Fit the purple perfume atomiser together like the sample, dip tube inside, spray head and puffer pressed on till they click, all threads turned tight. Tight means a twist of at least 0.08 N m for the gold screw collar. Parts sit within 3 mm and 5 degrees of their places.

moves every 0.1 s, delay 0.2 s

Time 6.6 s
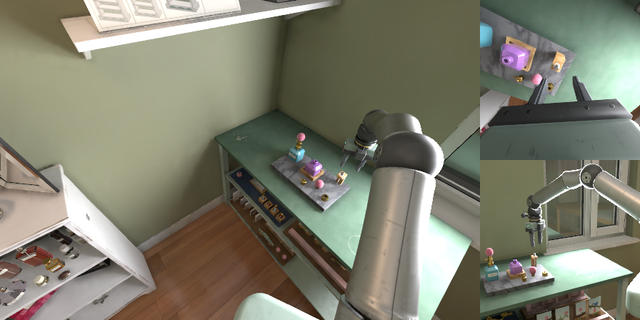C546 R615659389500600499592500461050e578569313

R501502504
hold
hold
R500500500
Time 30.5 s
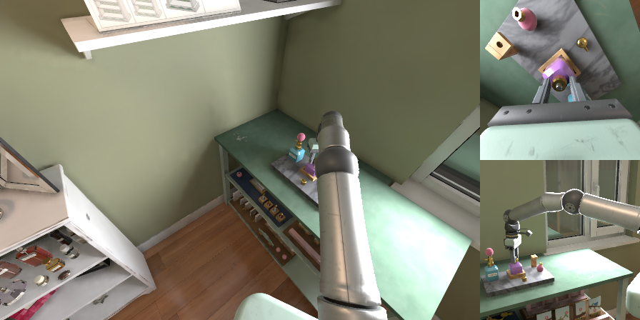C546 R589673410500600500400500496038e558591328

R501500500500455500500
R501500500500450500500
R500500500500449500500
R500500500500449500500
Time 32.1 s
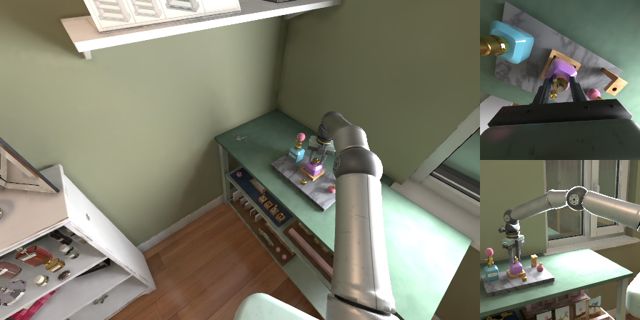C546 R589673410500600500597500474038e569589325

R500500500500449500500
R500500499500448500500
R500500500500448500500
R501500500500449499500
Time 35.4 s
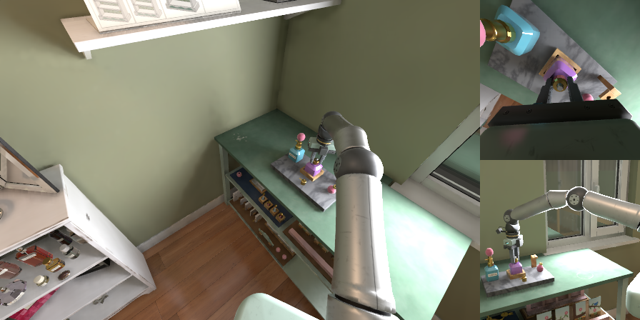C546 R589673410500600500597500474029e569590325

R500500500500552500500
R500500500500551500500
R499500500500551500500
R499500500500552500500
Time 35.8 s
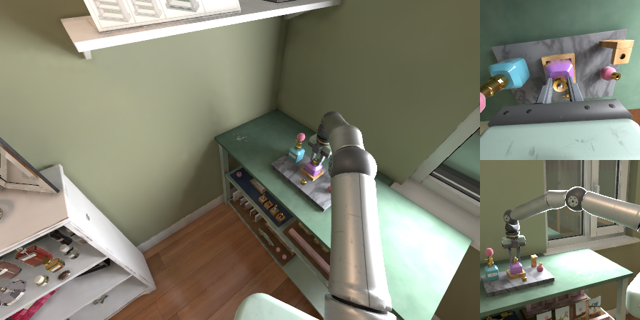C546 R589673410500600500550500413029e566590326

R499500500500552500500
R500500500500551500500
R500500500500551500500
R500500500500552500500
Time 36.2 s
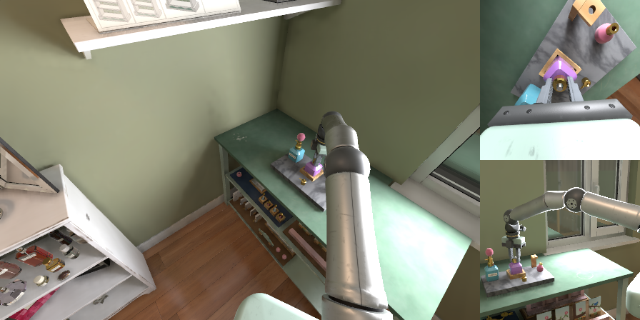C546 R589673410500600500474500403029e562590327

R500500500500552500500
R500500500500551500500
R500500500500542500500
R500500500500531500500
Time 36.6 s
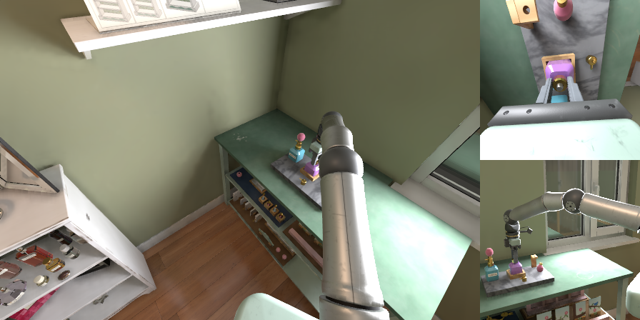C546 R589674410500600500414500450029e560591327

R500500500500518500500
hold
R500500500500501500500
hold
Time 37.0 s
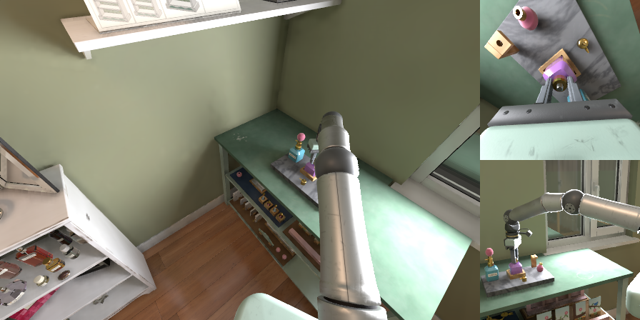C546 R589674410500600500400500496029e558592328

R500500500500500500510
R500500500500500500509
R500500500500499500500
R500500500500490500500
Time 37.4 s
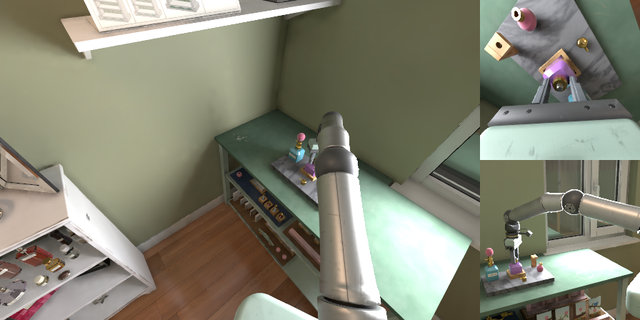C546 R589674410500600500400500497039e558592328

R500500500500478500500
R500500500500465500500
R500500500500455500500
R501500500500450500500
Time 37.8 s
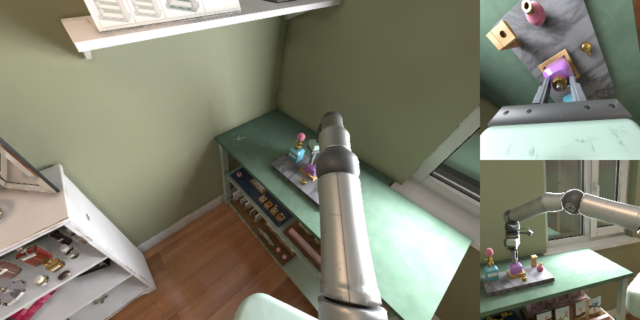C546 R589674410500600500403500474038e558591328

R500500500500449500500
R500500500500449500500
R500500500500449500500
R500500500500448500500
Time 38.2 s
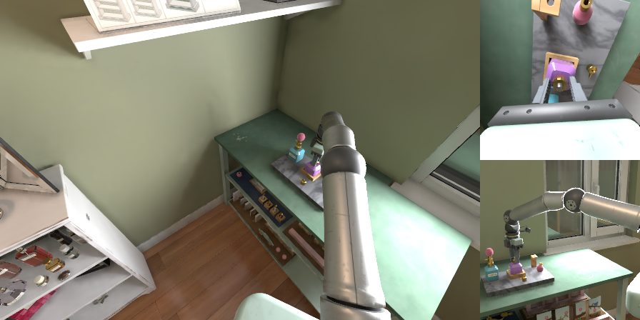C546 R589674410500600500447500415038e561590327

R500500500500448500500
R500500500500449500500
R500500500499449500500
R500500500499448500500
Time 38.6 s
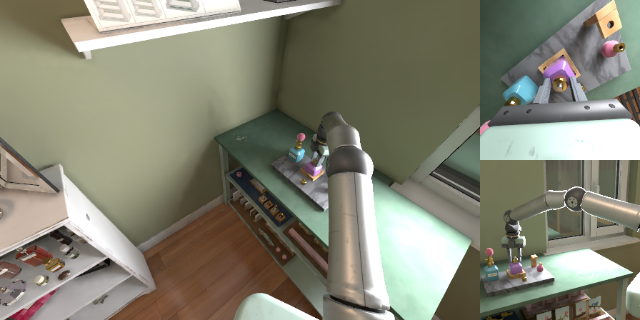C546 R589674410500600500532500405038e565589326

R500500500500448500500
R500500500500449500500
R500500500500449500500
R500500500500448500500
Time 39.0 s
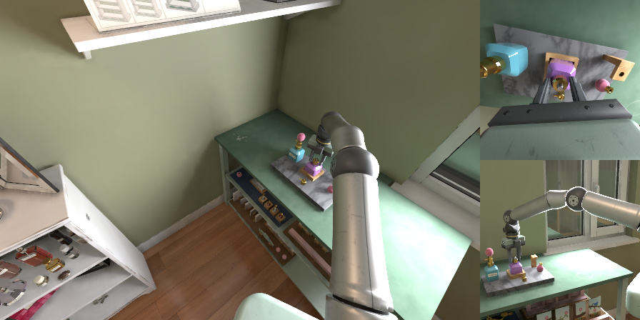C546 R589674410500600500585500447038e567590326

R500499500500448500500
R500500500500449500500
R500501500500449500500
R500500500500448500500
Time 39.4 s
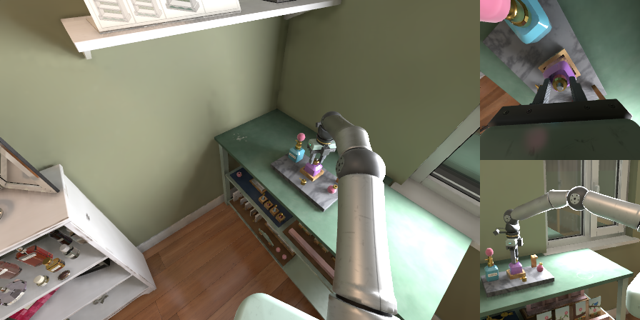C546 R589673410500600500597500522038e570589325

R500500500500448500500
R500500500500449500500
R501500500500449500500
R500500500500448500500
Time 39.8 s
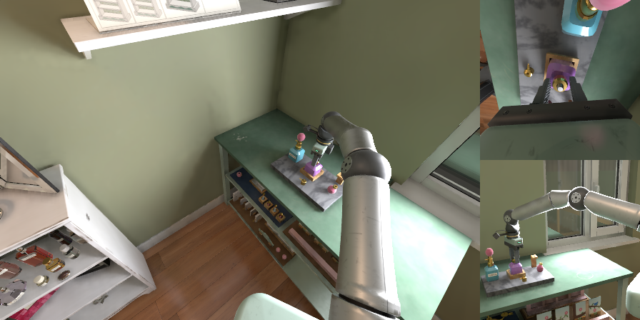C546 R589674410500600500553500585038e574590324

R500500500500449500500
R500500500500458500500
R500500500500469500500
R500500500500482500500
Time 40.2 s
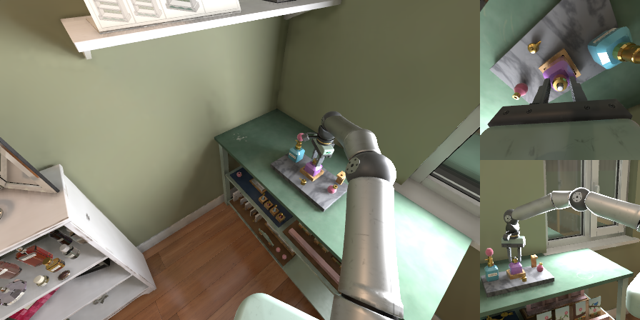C546 R589673410500600500481500598038e576591323

hold
hold
R500500500500500500487
hold
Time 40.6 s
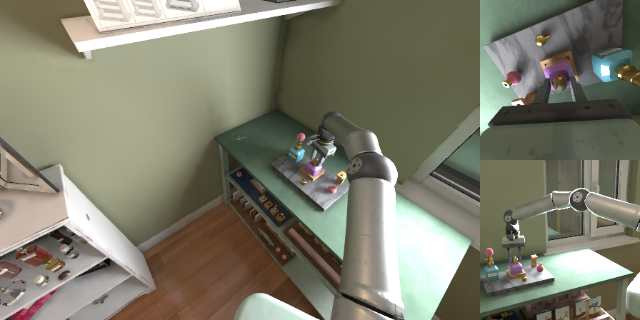C546 R589674410500600500459500591038e577592323

hold
hold
R499500500500501500500
R499500500500511500494
R500500500500524500500
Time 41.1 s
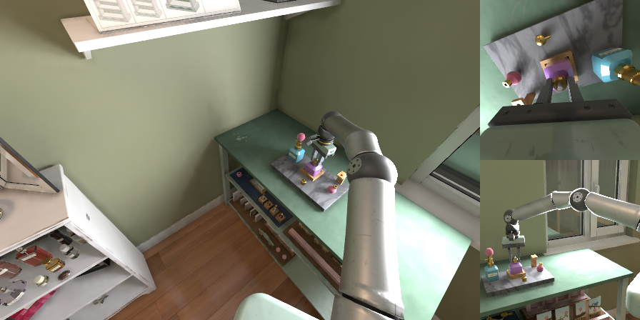C546 R589674410500600500459500591029e577592323

R500500500500537500500
R500500500500548500500
R499501500500553500500
R499500500500553500500
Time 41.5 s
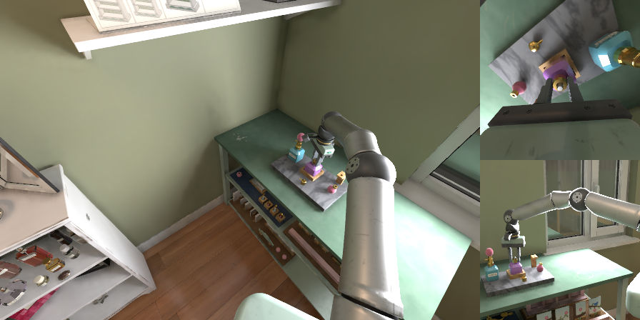C546 R589674410500600500492500600029e576591323

R500501500500554500500
R500501500500554500500
R500501500500554500500
R500501501500554500500
